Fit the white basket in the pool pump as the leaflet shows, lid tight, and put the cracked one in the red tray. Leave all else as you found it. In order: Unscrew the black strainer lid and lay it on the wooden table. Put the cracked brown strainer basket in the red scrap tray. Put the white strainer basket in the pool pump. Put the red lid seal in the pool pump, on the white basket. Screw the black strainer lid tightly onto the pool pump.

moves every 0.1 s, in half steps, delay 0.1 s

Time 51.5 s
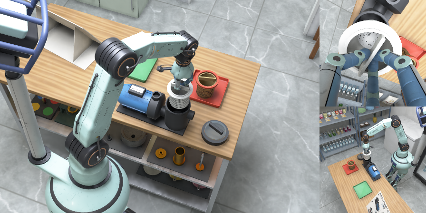C556 R527840511500600500538500592002t500487646i505504646m494504645e470740457

hold
R502510500497502505500
R503520503494504509500
R503528503
R500530500498502501500
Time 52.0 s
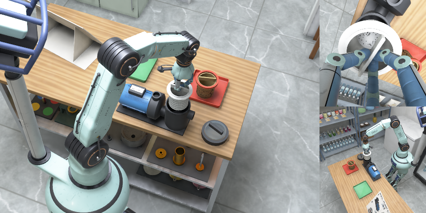C556 R527842511497600497540504592002t500487646i505504646m494504645e472742459

R498534500
R498538500t499516491i486487488
R500548500
R500552500
R500556500
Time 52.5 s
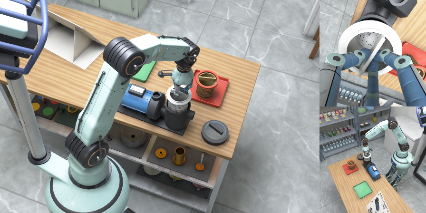C556 R527853511496600496540505591002t500487646i505504646m494504645e476745462

R500554500502500500500
R500542498
R500528498
R500520500
R498514500
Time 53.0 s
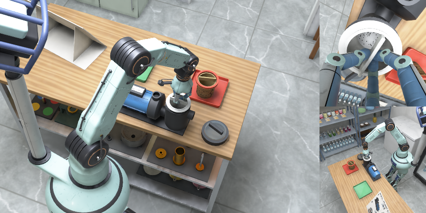C556 R527866511495600497540505591002t500487646i505504646m494504645e481750467

R500508500
R500502500t499516492i487486489
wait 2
Rt499512494i489490492m512493492
Rt500504498i496496498m504497498
Rt500499500i501501500m499500500
Rt500497500i503501500m497501500
Rt500495500i504502500m496502500
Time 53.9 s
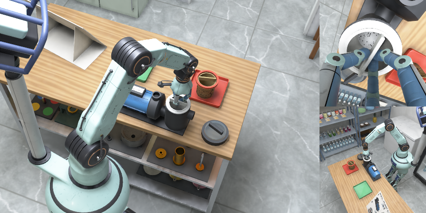C556 R527868511496600497540504591005t500485647i507505647m493505646e481750467

Rt500485499i515508500m486508500
Rt500487500i516509500m485508501
Rt500494500i512507500m488506501
hold
Rm498501500
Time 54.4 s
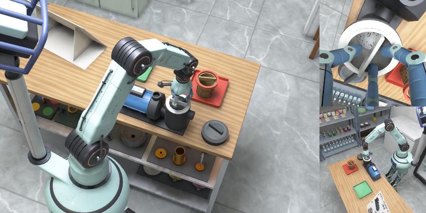C556 R527868511496600497540505591035t500472647i521512646m479512646e481750467

R500498500
R500486500
R500472500
R500458500
R500452500
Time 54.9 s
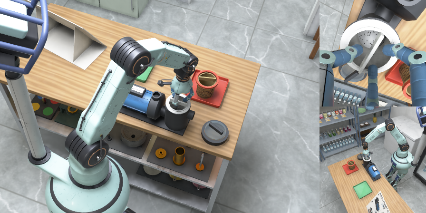C556 R527865511496600497540504591037t500474647i523513647m477513646e480749466

R500460500
R502470500
R502484500
hold
hold
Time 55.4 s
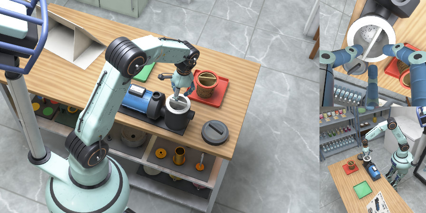C556 R527855511496600497540504591037t500474647i523513647m477513646e477746463

R513500515t500494500i505503500m495503500
R527500533t500482500i516509500m484509500
R543502552500500498500t500471500i525514500m475515500
R552502564t500465500i532518500m468518500
R557502570t500473500i526515500m474515500
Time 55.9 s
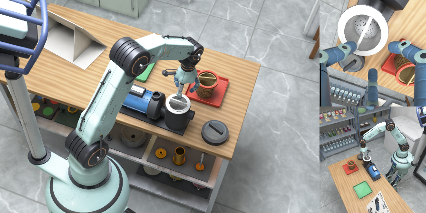C556 R534855519496600497541504591078t500452647i540523647m460523647e483752470

R562504573502500499500t500483499i516509499
R562504575503500497500
R560506574503500497500
R560510572503500497500
R560518572503500497500
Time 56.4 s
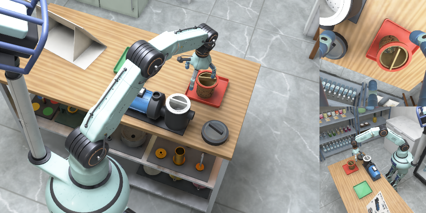C556 R549856537497600498541503591125t500429646i561535647m439535647e492767480

R554530565503500497500
R546542555503500497500
R529544534503500497500
R513538515
R505520505
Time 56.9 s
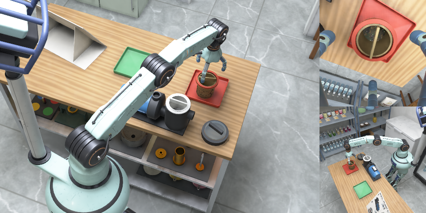C556 R562865553499600499541501591126t500429646i561535647m439535647e503797491

hold
hold
hold
R500518500
R500534500
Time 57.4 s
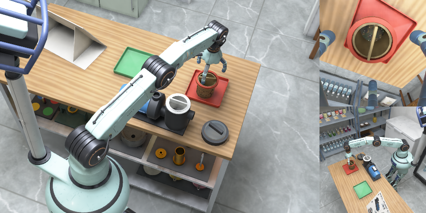C556 R563867554500600500541500591126t500429646i561535647m439535647e503798491

R500544500
R500546500
R500542500
R500532502
R500518500
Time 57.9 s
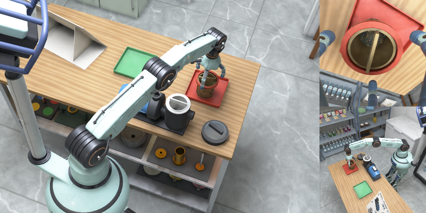C556 R563879554500600500541501591126t500429646i561535647m439535647e504802492

R500506500
hold
hold
Rt500508500i495497500m505497500
Rt500514500i490494500m510494500
Ri490494500m510494500
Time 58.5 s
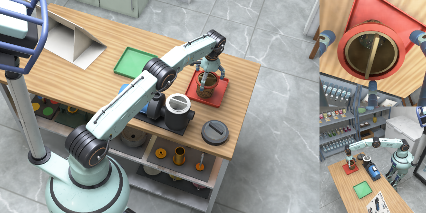C556 R563880554500600500541500591124t500430646i560535647m440535647e504802492

Ri490494500m510494500
Rt500494500i499499500m502499500
Rt500499501i495497501m507495501
Rt500505501i490495501m511493501
Rt500508501i487494500m513493500
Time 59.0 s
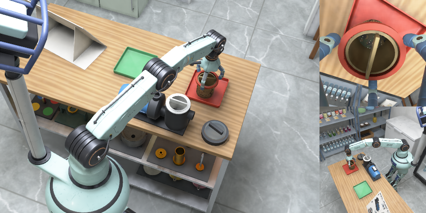C556 R563880554500600500541500591107t500436647i552529647m447530647e504802492

R500496500500498500500
R500478500500492500500
R500458500500486500500
R495436495500476500500m512494500
R489424485500468500500
